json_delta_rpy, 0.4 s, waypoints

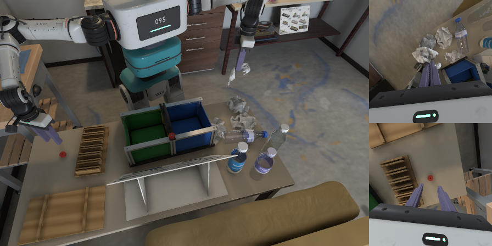R 167 -588 872, 0 1 -100, -76 -65 0, 48. L 398 252 1037, 0 -1 -100, 76 -65 0, 2. Base. Camera 892 -409 1616, -50 36 -79, 58 82 1

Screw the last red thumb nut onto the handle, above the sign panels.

{"right": {"position": {"x": 3.2, "y": -1.5, "z": -45.0}, "rotation": {"roll": -0.5, "pitch": 0.2, "yaw": 0.5}}, "left": {"position": {"x": -0.2, "y": -0.3, "z": 0.6}, "grip": 0.00}, "base": {"forward": 0.1, "left": 0.0, "turn_left": 0.0}}
